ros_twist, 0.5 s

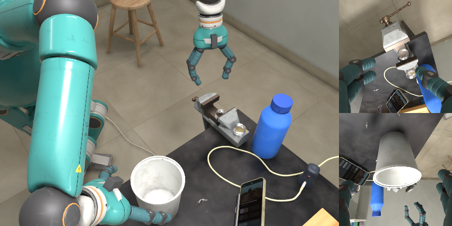R 443 -522 178, 30 55 -78, -86 51 4, 126, tips 0 -75 146, 12 74 147, -12 74 147. L 581 -137 167, 12 -21 -97, 96 27 6, 62, tips 0 40 146, 12 -39 147, -12 -39 147. Camera 542 -796 738, -8 66 -75, 99 12 0

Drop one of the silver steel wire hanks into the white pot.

right_twist: {linear: {x: 0.008, y: 0.010, z: -0.043}, angular: {x: 0.06, y: -0.10, z: 0.17}}
right_gripper: {position: 0.126}
right_thumb: {thumb_x: 0.000, thumb_y: 0.000, thumb_z: 0.000}
right_index: {index_x: 0.000, index_y: 0.000, index_z: 0.000}
right_middle: {middle_x: 0.000, middle_y: 0.000, middle_z: 0.000}
left_twist: {linear: {x: 0.035, y: -0.019, z: -0.073}, angular: {x: -0.09, y: 0.03, z: 0.71}}
left_gripper: {position: 0.056}
left_thumb: {thumb_x: 0.000, thumb_y: 0.000, thumb_z: 0.000}
left_index: {index_x: 0.000, index_y: 0.000, index_z: -0.001}
left_middle: {middle_x: 0.000, middle_y: 0.000, middle_z: -0.001}
